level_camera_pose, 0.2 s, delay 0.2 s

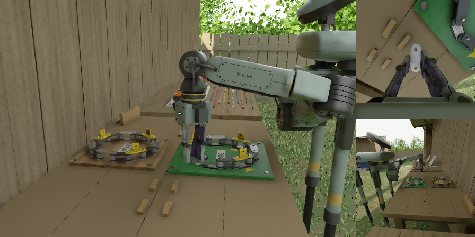R 39 312 820, -1 100 -1, 83 1 56, 23. Base. Camera 412, 0 25 97, 100 0 0
R510578455499600499583501556023 B500500500

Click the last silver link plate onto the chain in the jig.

R522578477500600500553500585015
